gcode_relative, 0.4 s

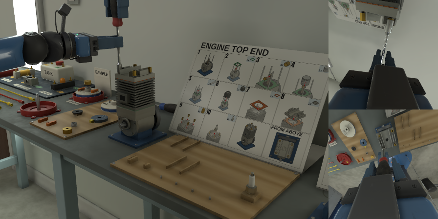R 645 143 351, 1 0 -100, -17 -99 0, 48. L 641 145 276, 95 -32 0, 32 95 1, 16. Base. Camera -45 -606 415, 72 61 -31, 65 -76 0

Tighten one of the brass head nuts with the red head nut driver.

T1 G91 G1 X0.2 Y0.1 Z-0.6 A-0.1 B0.5 C36.4 S7.8
